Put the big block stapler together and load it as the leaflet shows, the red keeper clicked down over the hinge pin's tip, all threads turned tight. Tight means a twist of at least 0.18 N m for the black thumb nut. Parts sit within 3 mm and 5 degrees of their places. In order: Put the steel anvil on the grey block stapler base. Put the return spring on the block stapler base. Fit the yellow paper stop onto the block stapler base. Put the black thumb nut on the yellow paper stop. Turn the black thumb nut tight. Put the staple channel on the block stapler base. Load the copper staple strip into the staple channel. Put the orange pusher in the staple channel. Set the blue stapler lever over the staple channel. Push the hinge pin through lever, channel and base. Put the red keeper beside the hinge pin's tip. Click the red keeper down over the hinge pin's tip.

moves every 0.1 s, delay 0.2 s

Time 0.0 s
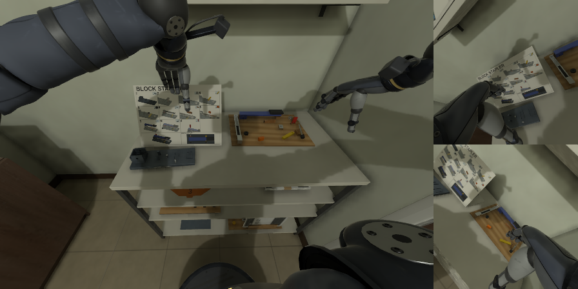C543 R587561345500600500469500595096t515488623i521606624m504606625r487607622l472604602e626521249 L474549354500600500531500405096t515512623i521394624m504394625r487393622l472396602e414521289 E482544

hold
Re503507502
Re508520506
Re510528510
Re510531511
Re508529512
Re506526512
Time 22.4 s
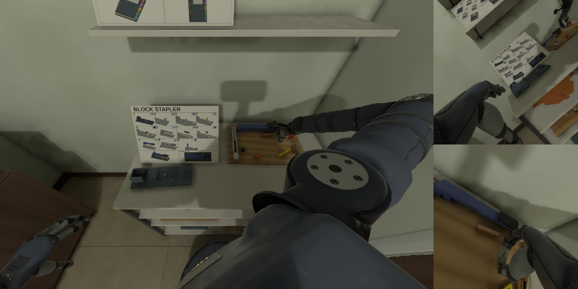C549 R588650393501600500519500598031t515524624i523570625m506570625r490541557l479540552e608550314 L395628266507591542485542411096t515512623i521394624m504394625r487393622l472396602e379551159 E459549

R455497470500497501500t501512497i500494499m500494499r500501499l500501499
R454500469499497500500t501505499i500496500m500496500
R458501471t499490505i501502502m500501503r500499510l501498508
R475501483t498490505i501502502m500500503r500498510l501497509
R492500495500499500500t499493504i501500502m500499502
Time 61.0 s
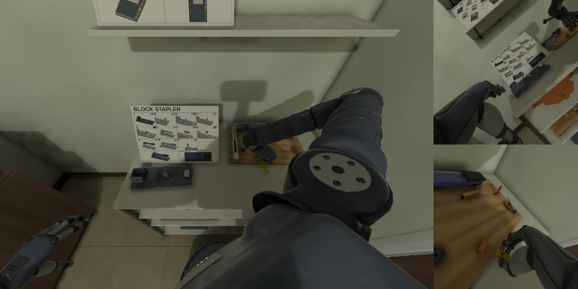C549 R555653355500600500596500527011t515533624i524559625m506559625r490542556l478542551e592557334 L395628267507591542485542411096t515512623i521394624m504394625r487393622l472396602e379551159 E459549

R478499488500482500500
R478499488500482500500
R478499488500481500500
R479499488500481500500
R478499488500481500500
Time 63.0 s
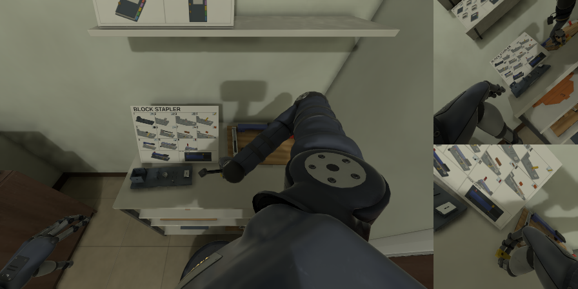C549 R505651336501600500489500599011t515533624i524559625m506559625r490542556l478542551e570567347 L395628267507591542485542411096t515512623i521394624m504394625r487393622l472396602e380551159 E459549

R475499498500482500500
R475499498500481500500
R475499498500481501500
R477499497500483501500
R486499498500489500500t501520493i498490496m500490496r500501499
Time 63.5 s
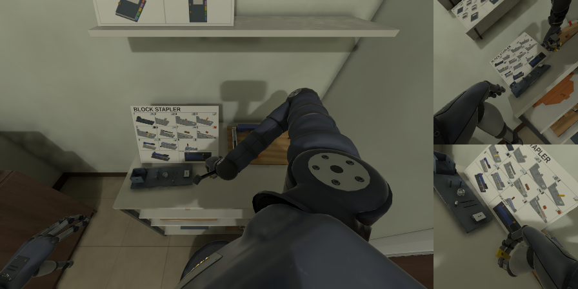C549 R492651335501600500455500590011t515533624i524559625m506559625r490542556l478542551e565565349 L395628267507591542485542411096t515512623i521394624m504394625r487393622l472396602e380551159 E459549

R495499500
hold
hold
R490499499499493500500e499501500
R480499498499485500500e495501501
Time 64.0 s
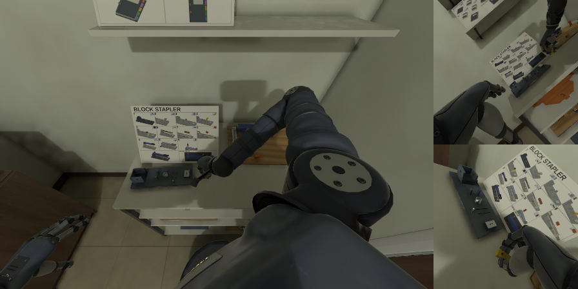C549 R485650334500600500441500581011t515533624i523559625m507559626r490543556l478542551e562564350 L395628267507591542485542411096t515512623i521394624m504394625r487393622l472396602e380551159 E459549

R475499498500481500500
R474499498500481501500
R475498497500481501500
R475498497500481500500
R475499498500482500500e481490506
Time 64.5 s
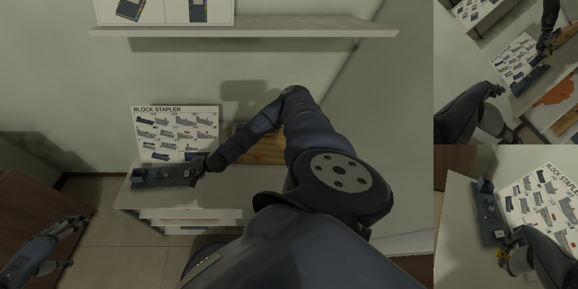C549 R476650333500600500423500564011t515533624i523559625m507559626r490543556l478542551e558564351 L395628267507591542485542411096t515512623i521394624m504394625r487393622l472396602e380551159 E459549

R475499498500482501500e479489505
R475498498500481501500
R475498498500481500500
R475499498500481500500e478492503
R475500498500482500500e477492502
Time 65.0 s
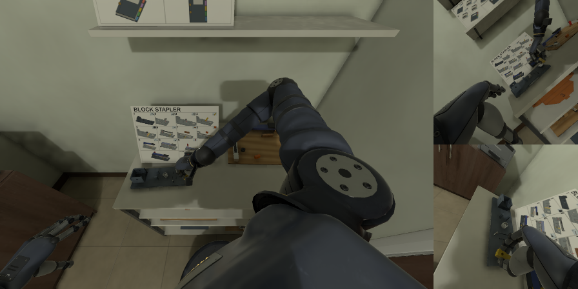C549 R462650332500600500406500533011t515533624i523559625m507559626r490543556l478542551e548559354 L395628267507591542485542411096t515512623i521394624m504394625r487393622l472396602e380551159 E459549

R474501497500482500500e469489501
R475502497500483500500e467488499
R483505498500488500500e477494499
R492506500500493501500e488500499
R498505500e495503499
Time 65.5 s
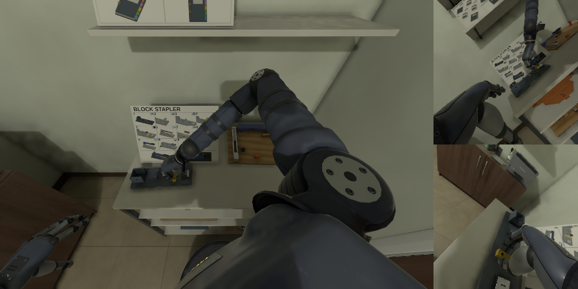C549 R448650331501600500400501500011t515533624i523558625m507559626r490543556l478542551e532553354 L395628267507591542485542411096t515512623i521394624m504394625r487393622l472396602e380551159 E459549

Re500502500
hold
R500500500500500500500
R500499500
hold
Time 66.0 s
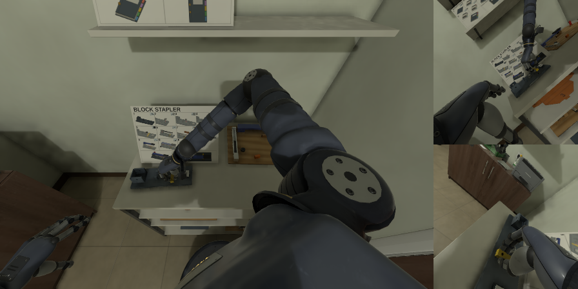C549 R446652331500600500400500493011t515533624i523558625m507559626r490543556l478542551e529554354 L395628267507591542485542411096t515512623i521394624m504394625r487393622l472396602e379551159 E459549

hold
hold
R500502500502501500500
R499504501505502501500
R500504501504502501500t503520493i499491497m498489495
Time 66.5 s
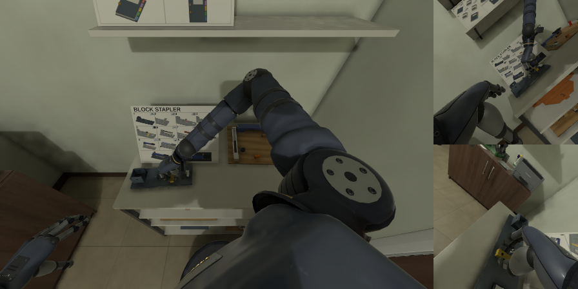C549 R446652331500600500400500493011t515533624i523558625m507559626r490543556l478542551e529553354 L395628267507591542485542411096t515512623i521394624m504394625r487393622l472396602e379551159 E459549

R500504500
R500506500
R500507500500500501500
R500508500500499504500
R501508500500498507500
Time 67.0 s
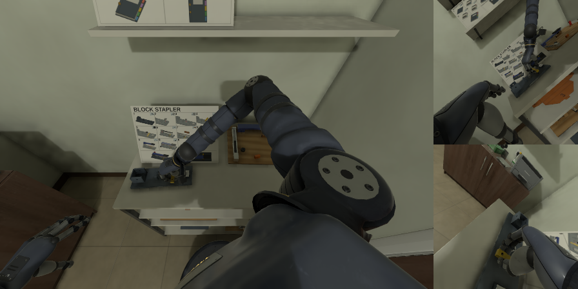C549 R446654331499600505400499496011t516533624i524559625m506559626r490543556l478542551e531558354 L395628267507591542485542411096t515512623i521394624m504394625r487393622l472396602e379551159 E459549

R502506500
R502508500500500502500
R501506500500502501500t501519493m500490495
R501501501499504500500
R501501500500503498500
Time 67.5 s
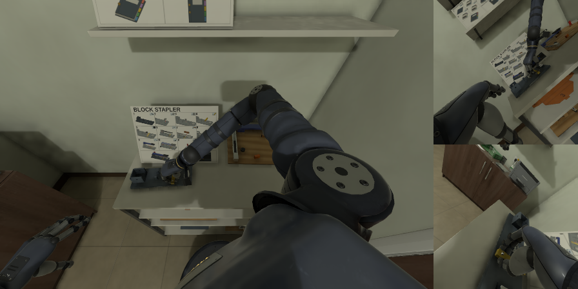C549 R446658331492600505400492494011t516533624i524559625m505558625r490543556l478542551e535566354 L395628267507591542485542411096t515512623i521394624m504394625r487393622l472396602e379551160 E459549

R500502500500500495500
R499503500500499495500
R498503500500498496500
hold
Rt500520493i498490496m500492497
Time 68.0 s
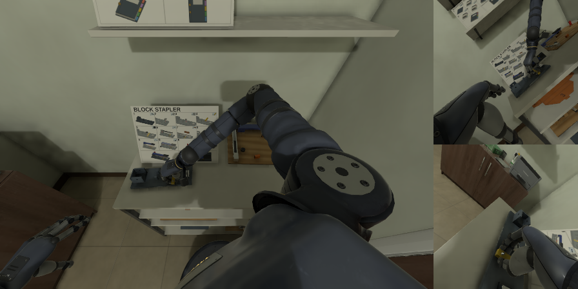C549 R446658331497600505400497497010t516533624i524559625m506558625r490543556l478542551e533564354 L395628267507591542485542411096t515512623i521394624m504394625r487393622l472396602e379551160 E459549

hold
hold
hold
R502499500494495499500
R503496501490491499500
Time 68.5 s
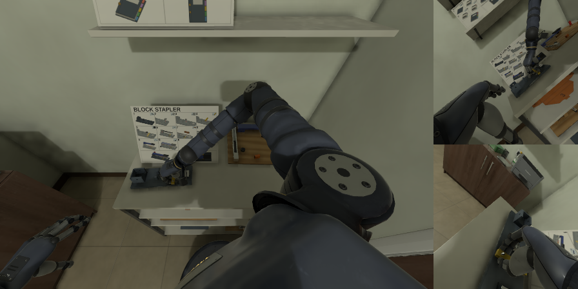C549 R446658331498600505400499495010t516533624i524559625m506558625r490543556l478542551e531563354 L395628267507591542485542411096t515512623i521394624m504394625r487393622l472396602e379551160 E459549

R501496502492493499500
R499497502497497500500
R500498500499498504500
R501500500499498507500
R501503500500499506500
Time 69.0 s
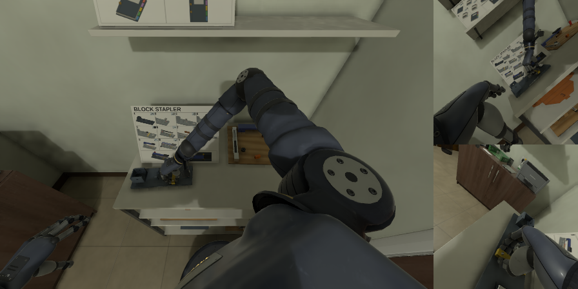C549 R447657332500600495401499487011t516533624i524559625m507559625r490543556l478542551e524553354 L395628267507591542485542411096t515512623i521394624m504394625r487393622l472396602e380551159 E459549

R500504500
R501503500500502500500
R501501500499504499500
R501501499499502498500
R500501500500500496500
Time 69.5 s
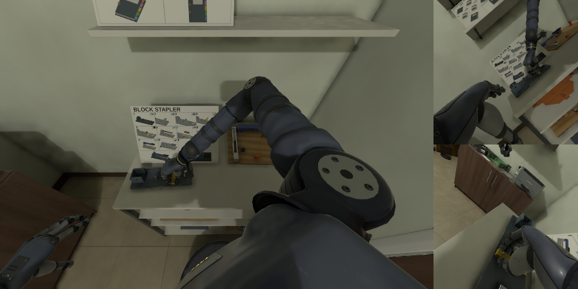C549 R446658332493600495401492486011t516533624i524559625m507559625r490543556l478542551e531559354 L395628267507591542485542411096t515512623i521394624m504394625r487393622l472396602e380551159 E459549

R499502500501499495500
R498502500501499496500
R499502500500499498500
hold
hold
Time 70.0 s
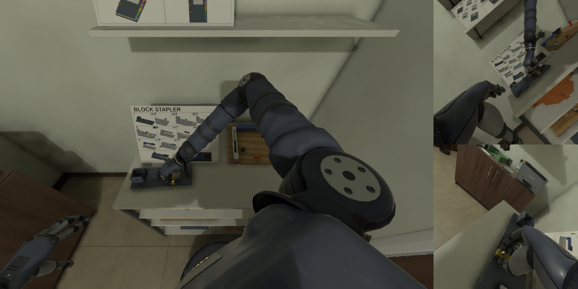C549 R446659332499600495401498487010t516533624i524559625m507559625r490543556l478542551e525555354 L395628267507591542485542411096t515512623i521394624m504394625r487393622l472396602e380551160 E459549

Rt500514495i498492497m499493497
Rt500505499i499497499m500498499
Rt500499500i500501500m500501500
Rt500498500i501502500m500502500
Rt500497500i500503500m500503500
Rt500496500i500504500m500504500
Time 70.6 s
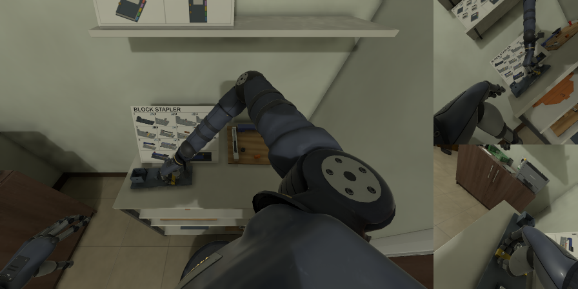C549 R446659332499600495401499487013t516532624i524561625m506560625r490543556l478542551e524555354 L395628267507591542485542411096t515512623i521394624m504394625r487393622l472396602e380551160 E459549

Rt500495500m500504500
Rm500504500
Rt499495501
R501498500
R501495500m501501501
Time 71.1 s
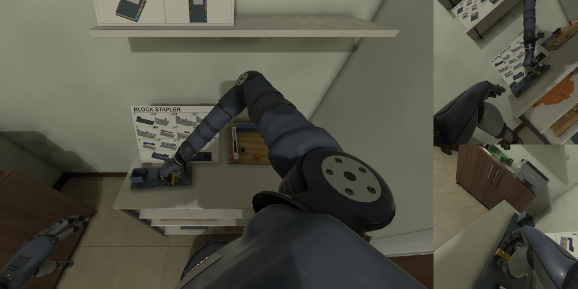C549 R446659331499600495401499487020t516529624i524565625m506564624r490543556l478542551e524555354 L395628267507591542485542411096t515512623i521394624m504394625r487393622l472396602e380551160 E459549

R500491501t500499500m500501501r500499501l500499501
R500487500t500501500r500499502
R500480499t500502500r500500505l501498505
R499474500r500499504l501499504
R500474500i500501500r500499507
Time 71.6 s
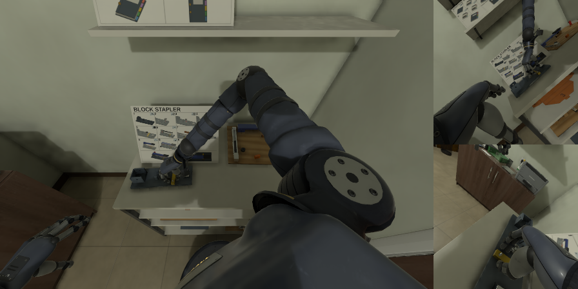C549 R446654331499600495401499487024t516526624i524565625m506566625r490542557l478541552e524551354 L395628267507591542485542411096t515512623i521394624m504394625r487393622l472396602e380551159 E459549

R500479500l500500502
R500488500r500499504
Rr500500502l500500502
hold
Rl500500502
